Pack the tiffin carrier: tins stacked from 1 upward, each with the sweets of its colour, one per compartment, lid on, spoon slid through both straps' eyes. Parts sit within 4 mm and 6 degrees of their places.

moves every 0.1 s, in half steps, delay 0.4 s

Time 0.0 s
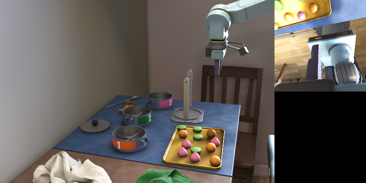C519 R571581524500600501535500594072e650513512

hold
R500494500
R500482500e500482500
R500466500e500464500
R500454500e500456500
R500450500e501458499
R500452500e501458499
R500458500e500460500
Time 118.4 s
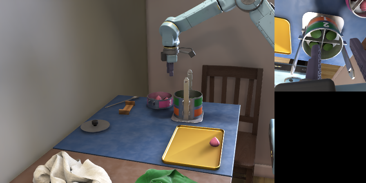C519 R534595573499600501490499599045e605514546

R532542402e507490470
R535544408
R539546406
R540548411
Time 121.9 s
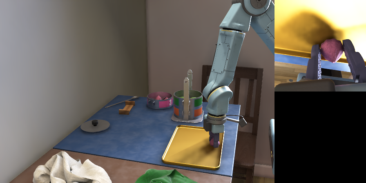C519 R565642498500600500489500599034e593516510

R414486553
R413488563
R416490571
R420490575
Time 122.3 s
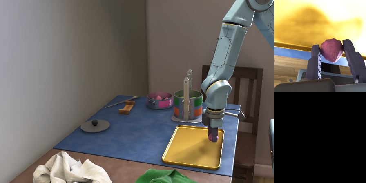C519 R562636500499600500489500599034e596513513

R427490577
R430490580500502500500
R431490587
R437490589
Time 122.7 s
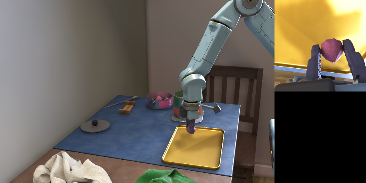C519 R543634514500600501489499599034e591518524

R443492592
R445492592
R450492594
R451492598
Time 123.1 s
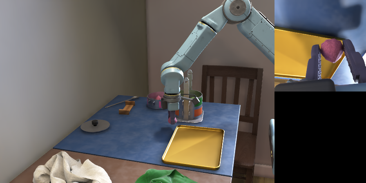C519 R527631532500600501489499599034e586524534

R457494601
R461494602
R468494603
R474494606
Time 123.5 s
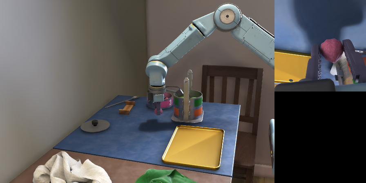C519 R515629553500600501490499599034e582533544

R482496609
R495496608
R513500603
R532502590
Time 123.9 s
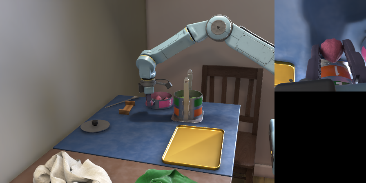C519 R507628575500600501490499599034e578544554

R539502566501502501500
R536502535
R518500513
R507500504
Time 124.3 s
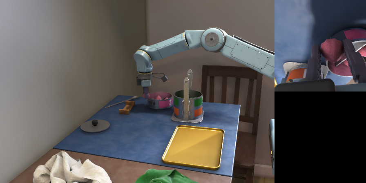C519 R506627598500600501490499599034e577556563

R500500500
hold
hold
R500510500
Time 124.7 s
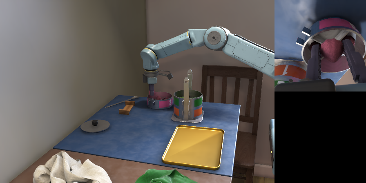C519 R513627608500600501491499600034e582555569

R503522500
R503542500e497518514
R500556500
R499552501
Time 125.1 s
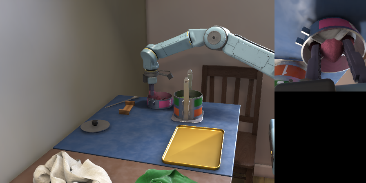C519 R513627608500600501491499600034e582555569

R499534499
R501518499
R500508500500500500503
hold
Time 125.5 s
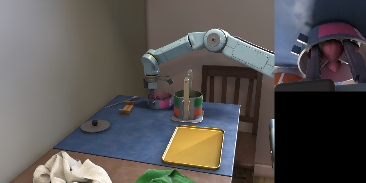C519 R514636608500600501491499600034e581559571

hold
hold
R500486500
R500470500
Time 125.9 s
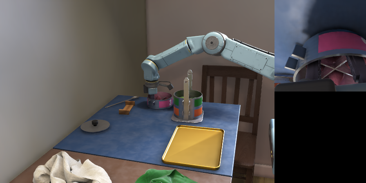C519 R514641608500600501490499600034e581561571

R500452500
R501440499500498500500
R514452494500484500500
R527474493500470500478
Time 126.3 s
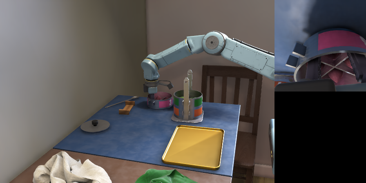C519 R514639608500600501491499600037e581561571

R534488491500466500500
R537492491500464500500
R540494491499464499500
R538498493499464499500
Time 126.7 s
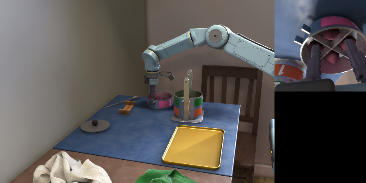C519 R515629607500600501485499599037e583554570

R538498490500464500500
R538500490500466500500
R537502491500464500500
R537504491500464500500
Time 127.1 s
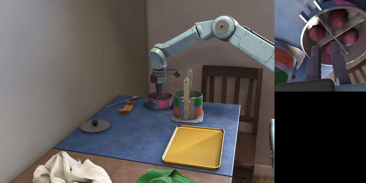C519 R524627605500600501456499590015e590545571

R532506493500470500500
R523508494500476500500
R511508497500486500500
hold
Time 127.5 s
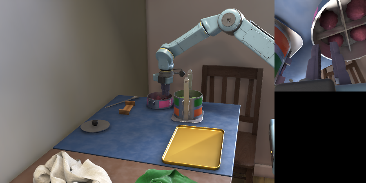C519 R532627603500600501433499574015e597539573

R500500500
hold
R500502500
R500520500
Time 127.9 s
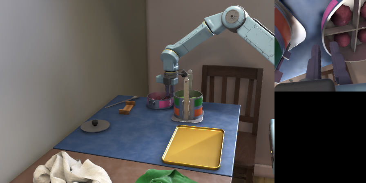C519 R536629602500600501423499563015e601536574

R500534500
R497534503
R496526504
R496516504
R497506503
hold
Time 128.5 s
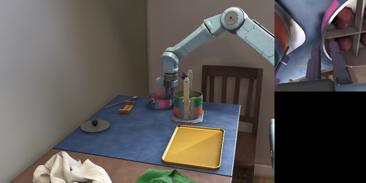C519 R536633602500600501423499564015e600538575

R499502501500500500485
hold
hold
hold
